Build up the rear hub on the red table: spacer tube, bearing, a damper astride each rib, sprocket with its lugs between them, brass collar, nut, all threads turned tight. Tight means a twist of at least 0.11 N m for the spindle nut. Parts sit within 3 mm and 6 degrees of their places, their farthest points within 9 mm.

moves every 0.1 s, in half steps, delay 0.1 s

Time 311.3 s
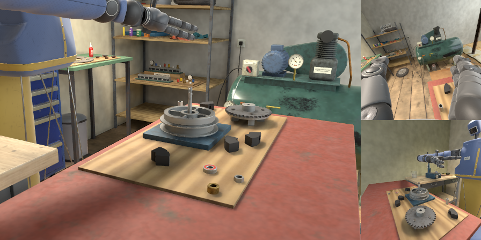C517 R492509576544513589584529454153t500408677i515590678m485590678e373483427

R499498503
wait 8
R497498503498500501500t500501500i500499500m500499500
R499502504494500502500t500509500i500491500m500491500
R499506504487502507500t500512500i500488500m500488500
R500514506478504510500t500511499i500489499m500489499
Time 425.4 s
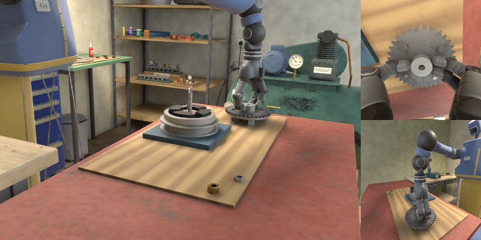C517 R564581556500600500567500574045t500466660i515533661m485533661e467462515

Rt500496501i500494500m500494500
Ri500499499
Rt500506498i500497498m500497498
Rt500516494i500492496m500493496
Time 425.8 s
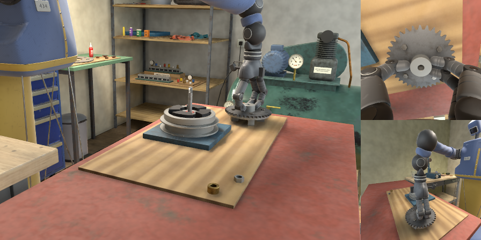C517 R564581557500600500567500574043t500464660i515530660m485529661e467462515

Rt500523490i500486494m500487493
Ri500486494m500486494
R499496503t500515493i500488495m500488495
Rt500514494i500489496m500489495
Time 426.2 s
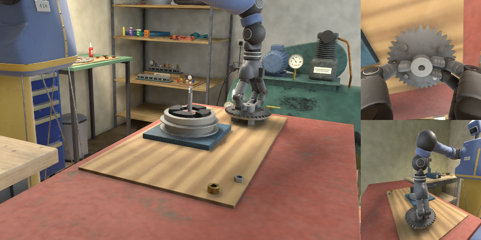C517 R564581556500600501567500574038t500469659i515529659m485529660e467462514

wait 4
R497494503
hold
hold
R499480503
R499460503e502480512
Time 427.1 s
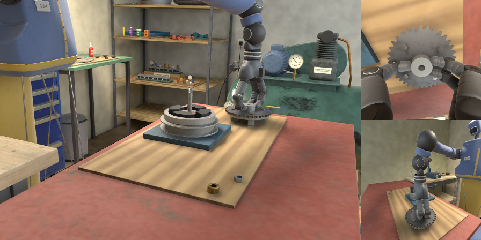C517 R564581556500600500567500574038t500469659i515529659m485529660e467462514

R499428503500496500500t500515493i500487495m500488495
R494398500499494498500t500518491m500487494
R477382489499492498500t500519489i500485493m500485493
R459390474500490500500t500520489i500484493m500484493e473424472
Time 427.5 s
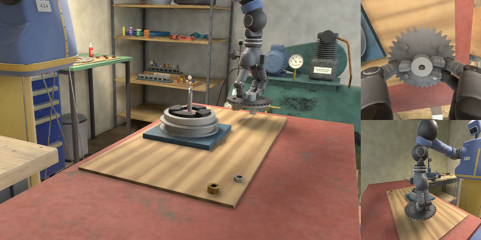C517 R563567556501600500565500576038t500470660i515530660m485530660e466454513

R443410459501488502500e464422460
R431430450501488502500e454434442
R422442443501490502500e447450428
R420448442501490502500e447464428
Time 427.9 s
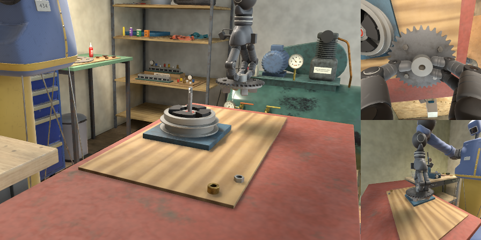C517 R551551546501600500558499581037t500470659i515530660m485530660e456437501

R420450442501490502500e443468429
R420450444500490500500e442470432
R418450444498490501500e438470433
R418448444501490502500e435472436
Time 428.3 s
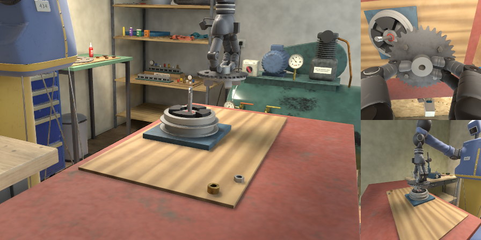C517 R534543533501600500552500585037t500470659i515530660m485530660e442429484

R418450444501490502500e434474441
R423452445501490502500e434478445
R429458451501490502500e440484451
R440470458499492503500e452492460
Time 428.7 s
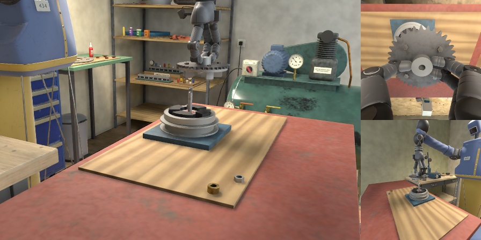C517 R518535521501600500545499589037t500470659i515530660m485530660e426423469

R461492474499494503500e472502474
R479514488501496502500e491514486
R491524499e504518494
R496522501500498500500e507518495
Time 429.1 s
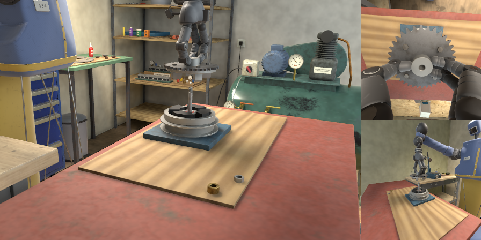C517 R510536515500600500542500591037t500470659i515530660m485530660e418423463

R499510503e508514499
R496500501e507508502
Re504506501
Re503502501
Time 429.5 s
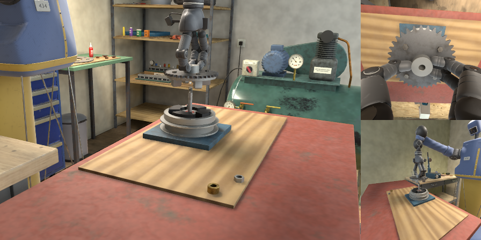C517 R510541515500600500541500591037t500470659i515530660m485530661e419425462

hold
hold
R499500504
R498510505500498500500
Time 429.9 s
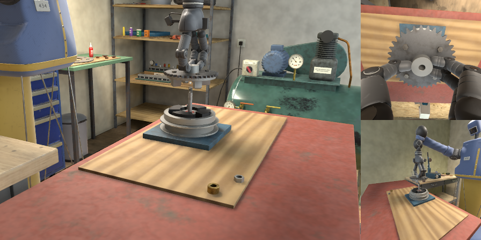C517 R510541515500600500541500591037t500470659i515530660m485530660e419425462

R497512503
R499508503
R499504503
R497504503e506510500
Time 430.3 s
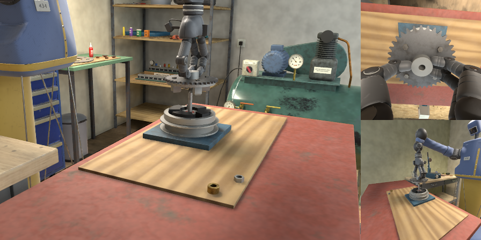C517 R510546515500600500540500592037t500470659i515530660m485530661e420428462

R497510503e506512500
R497520503e511520500
R499526503e510522499
R499526503e510522499
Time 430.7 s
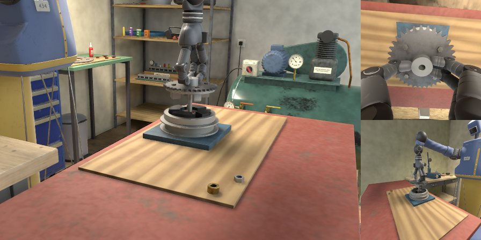C517 R510552515500600500540500592037t500470659i515530660m485530660e422430461

R497522503e511520500
R497514503e509516501
R497502503e504512499
R497496503e502506499
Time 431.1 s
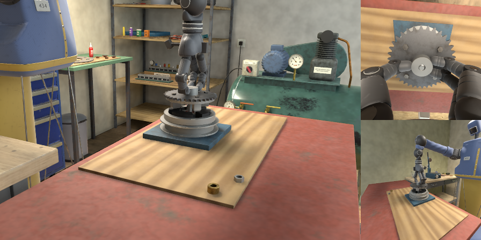C517 R510559515499600500540500592037t500470659i515530660m485530661e423434461

R499490503e503504501
Re503504501
hold
hold
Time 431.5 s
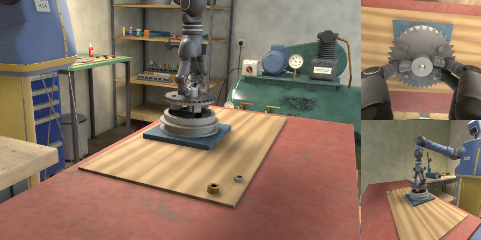C517 R510559515500600500540500592037t500470659i515530660m485530661e423435461

R499494503
R499502503
R499506503
R499504503
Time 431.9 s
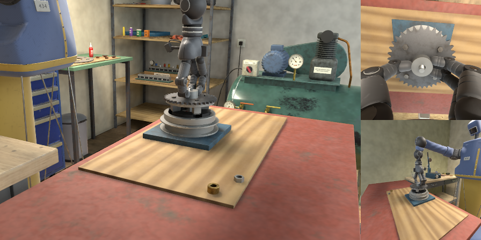C517 R510561515500600500540500592037t500470659i515530660m485530660e424436461

R497504503t500519491m500483492
R497504503
R496506501e507510502
R496508501e507510502
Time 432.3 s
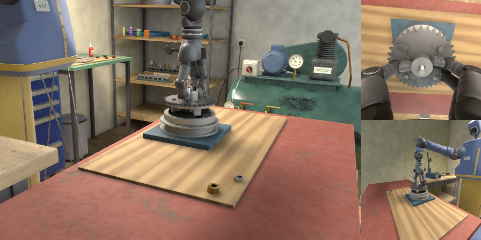C517 R510562515500600500540500592037t500470659i515530660m485530660e424437461

R497508503e507510502
R496508501e507512502
R496512501e507514502
R496514501e507514502
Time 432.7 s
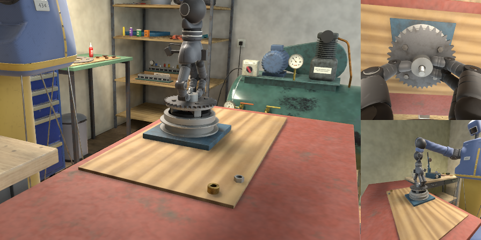C517 R511563515500600500540500592037t500470659i515530660m485530660e425437461

R496518501e510516503
R496520501e509518501
R496522501e509518501
R496526501t500520491m500485494e510516503
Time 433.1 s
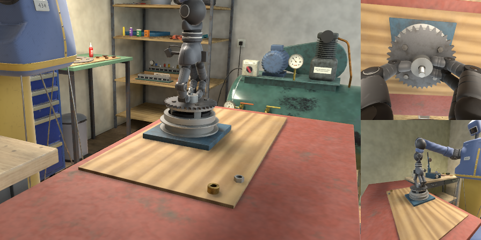C517 R511565515500600501540499592038t500470658i515529659m485530659e425438461

R496528501e512520504
R496530501e509520501
Re509520501
hold
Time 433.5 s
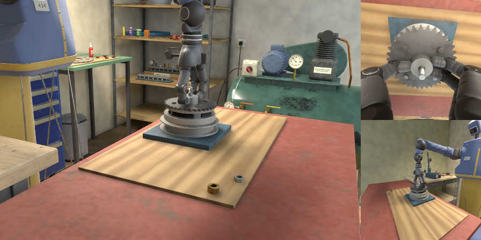C517 R511566515500600501540499591038t500470657i515530658m485530658e425439461

hold
hold
hold
hold
hold
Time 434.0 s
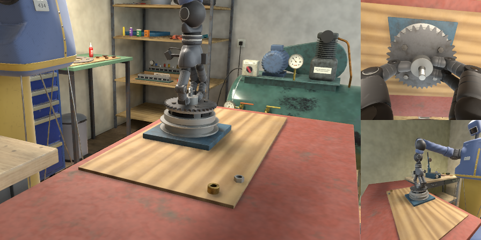C517 R511566515500600501540499591038t500470657i515530658m485530658e425439461

hold
hold
hold
R495522504496500501500
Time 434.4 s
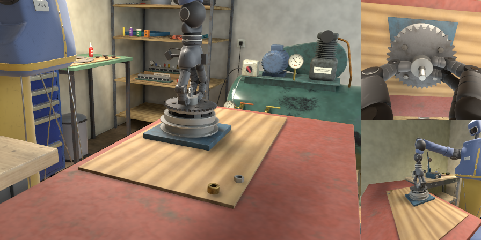C517 R511566515500600501540499591038t500470657i515530658m485530658e425439461

R495522504486498503500
R496524506477498502500
R496524508472500499500
R494524508472498493500
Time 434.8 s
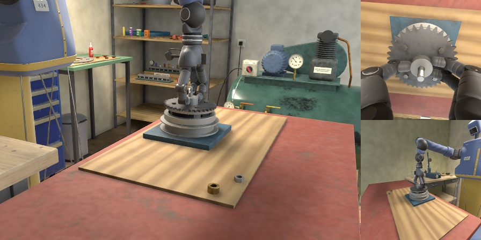C517 R511567515500600493540506591038t500469657i515530658m485529658e429438465

R491526505483498483500e505506502
R489526500501496474500e464522458
R488524496517496475500i500486499e437538431
R487524494526496482500e429546428
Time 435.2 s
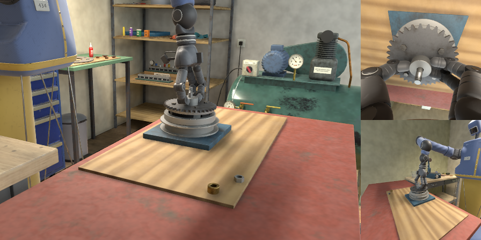C517 R511567516512598487540507591038t500468658i515529655m485528659e426437462

R490522497530496494500e440550439
R493524498531496504500e456550454
R497524499529496515500e486540479
R501524502526494525500t500518495i500483494m500482492e519530506
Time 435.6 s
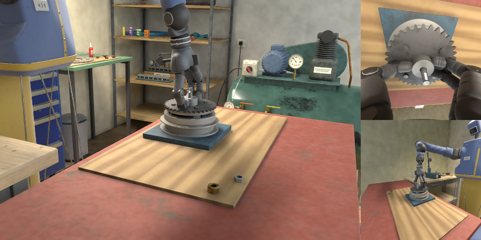C517 R510567515516598508538486592038t500471655i515531659m485532661e414443450

R503524503518496532500e549522529
R505524502508496533500e569516550
R506522504496496529500e579504565
R504522505483498525500e583498578
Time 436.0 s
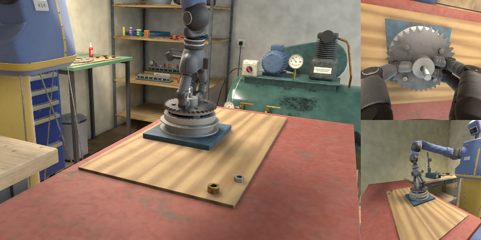C517 R510568515493599516538488592038t500471655i515532661m485532659e424442458

R502522506473498518500e574492577
R500522506467498508500e564490573
R497520503466498495500m500485498e542488553
R494520502467498486500e525488535
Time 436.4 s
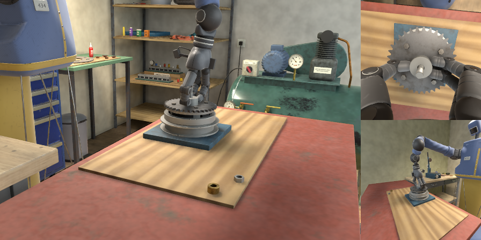C517 R511568516483598498536508593038t500468658i515529658m485529655e437437473

R492522501473498478500e506494511
R492522501482498474500t500523489e488502485
R491522499500500481500e475516465
R492522496514502493500e466528453
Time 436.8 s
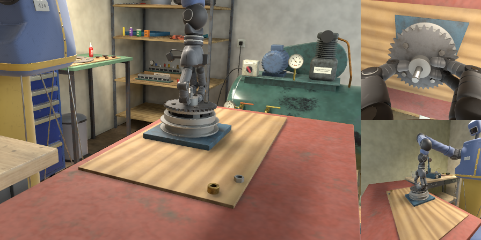C517 R511567516500599483535515592039t500467660i515528655m485527657e434433472

R494520496522502501500e473534461
R495516498519502506500e484530472
R496502499511502507500e493516487
R497488503
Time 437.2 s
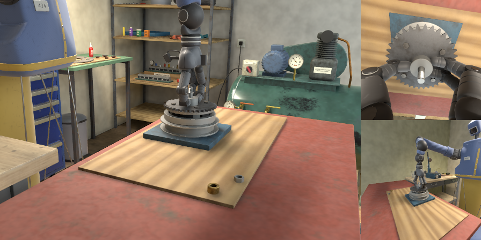C517 R511568515502600497535502594038t500469657i515530657m485529658e426436463

R495486504
R496488506
Rt500518491i500483493m500484493
hold
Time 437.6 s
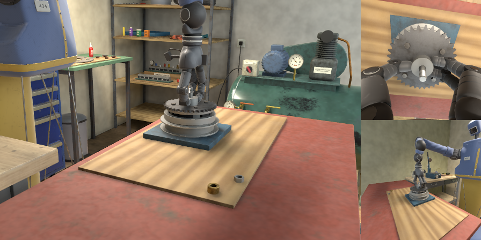C517 R511567515500600500535500594037t500471658i515531660m485530660e425436462

R497498503t500514494i500487495m500487495
Rt500505498i500495498m500495498
Rt500499500i500501500m500501500
Rt500498500i500502500m500502500
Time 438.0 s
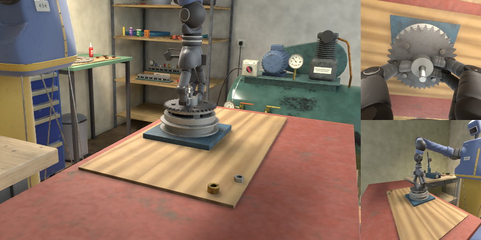C517 R510567515500600500535500594037t500471658i515531660m485530660e425436462

Rt500497500i500504500m500503500
Rt500496500i500504502m500504502
Rt500494502i500504503m500504503
Rt500496501i500502501m500503501
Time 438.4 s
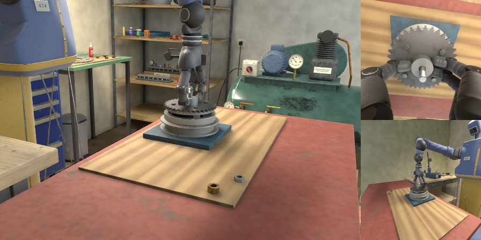C517 R510567515500600500536500593043t500468659i515533660m485533660e426436462

Rt500498501
hold
R499496503
R499480503m500501501e499490503
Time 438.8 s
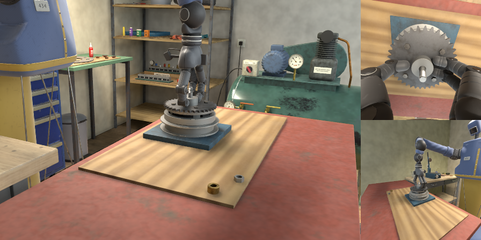C517 R510567515500600500536500593050t500463660i515535661m485535661e425436462

R499458503e495480504
R499432504500494500500e489468504
R498420501499488498500m500499500e482458504
R500426481496484495500
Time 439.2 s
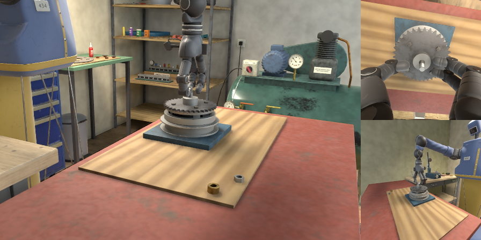C517 R511557515500600500533500594050t500463660i515536661m485536662e424431463

R502448457492480490500
R506474428489478483500
R507494408486478478500e443520448
R507510400483478476500e440542439
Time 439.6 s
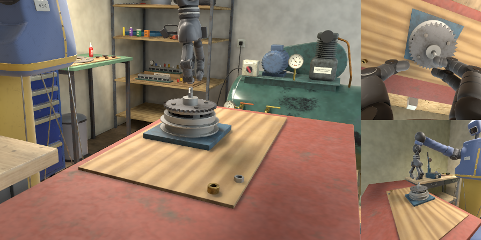C517 R512548503510599495519503598050t500463660i515536661m485536662e415425459

R508516399481478477500e440548441
R508520399481480477500e437564438
R508522399482480481500e437580438
R508524397485482488500e447580447
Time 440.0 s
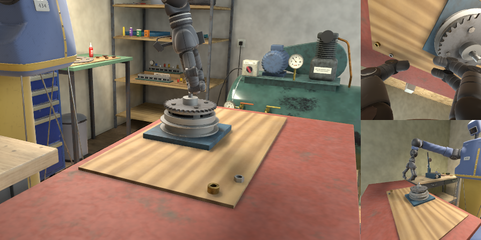C517 R515552481528595486504513599050t500463660i515536661m485536662e402434446

R510526397488482496500e462556465
R512528398493480505500e481532481
R513528400498480513500e501520496
R513530400503482520500e524520506
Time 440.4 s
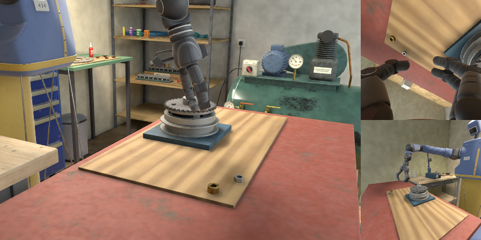C517 R517557461531594484492519598050t500463660i515536661m485536662e394445438

R515532401506482523500e545518518
R515532401507482525500
R512530404507482525500e575538532
R511530411508482523500e584550538
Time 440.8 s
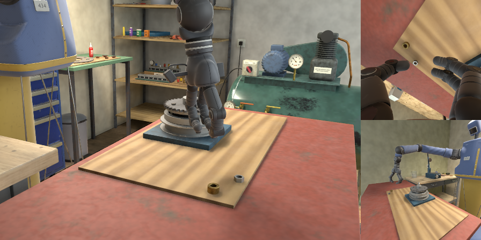C517 R521566437514599493473510596050t500463660i515536661m485536662e402448442

R510536420507482521500e595548551
R508538444504484516500
R504538471501488508500
R499538490499494503500
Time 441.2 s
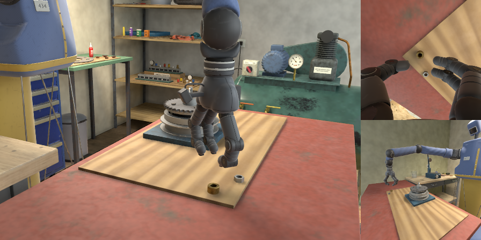C517 R523575422500600501460500592050t500463660i515536661m485536662e418456450

R497532497498498501500
R496522501
R499508503
R499500504
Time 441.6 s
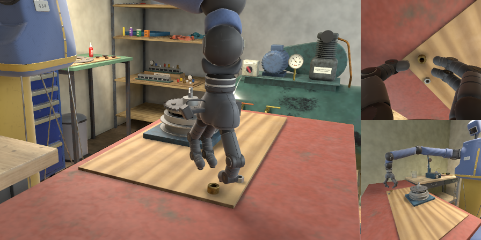C517 R523581420500600501459499591050t500463660i515536661m485536662e421461452

hold
hold
hold
R499510503t500505498i500495498m500495498
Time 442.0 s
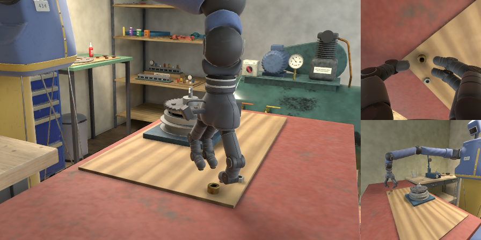C517 R523581421500600500459500591050t500463660i515536661m485536662e421461452

R499526504
R498536505t500504499i500495499
R499534504t500503500i500495500m500494500
R498526505t500504500i500495500m500495500
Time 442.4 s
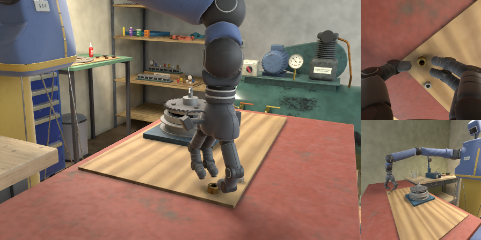C517 R523588421500600500459500591041t500468658i515531660m485531660e422464452

R498518505t500504499i500499499m500498499
R499508503t500502500i500498500m500498500e510528505
Rt500502499i500497499m500497499e508528504
R496498501t500500501i500499501m500499501
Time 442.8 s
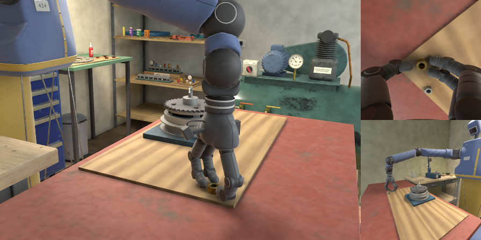C517 R523592421500600500459500591033t500472658i515528660m485527660e423468452

Rt500502499i500498499m500497499
Rt500500501i500500501m500501501
Rm500501500
Rt500503501i500497501m500496501
Rt500505500i500495500m500495500
Ri500495500m500495500
